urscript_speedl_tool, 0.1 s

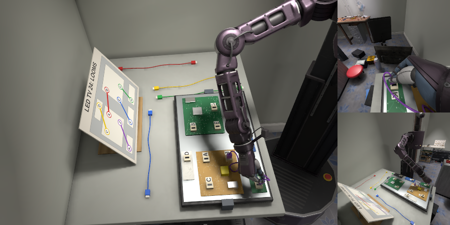R 259 929 453, 63 77 -13, -37 15 -92, 0, tips 12 38 105, 14 51 106, 6 38 54, -9 36 48, -18 35 43. Base. Camera 1040, -5 78 63, 100 6 0

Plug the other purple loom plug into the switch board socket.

speedl(in_tool([-0.006, 0.001, 0.002, -0.40, 0.08, 0.47]), a=5)
rq_move(254)
set_thumb([0.000, 0.000, 0.000])
set_index([0.000, 0.000, 0.000])
set_middle([0.000, 0.000, 0.000])
set_ring([0.000, 0.000, 0.000])
set_little([0.000, 0.000, 0.000])
set_base([0.000, 0.000, 0.00])
